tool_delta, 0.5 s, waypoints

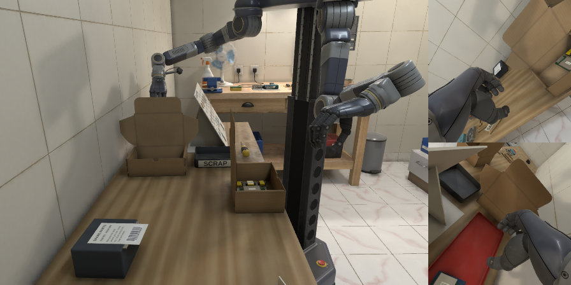R -245 303 1389, -3 100 -3, 16 -3 -99, 65, tips 14 7 124, 21 86 126, 4 86 125, -13 87 122, -27 89 109. L 273 253 712, -32 94 -15, 95 31 -6, 31, tips 15 -24 124, 21 -70 125, 4 -70 125, -13 -70 122, -28 -73 109. Base. Camera 1289, 0 32 95, 100 1 0

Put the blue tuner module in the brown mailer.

R504394570500504502499t500500500i500500500m500500500r500500500l500500500 L500500500500500500501t500501500i500500500m500500500r500500500l500500500
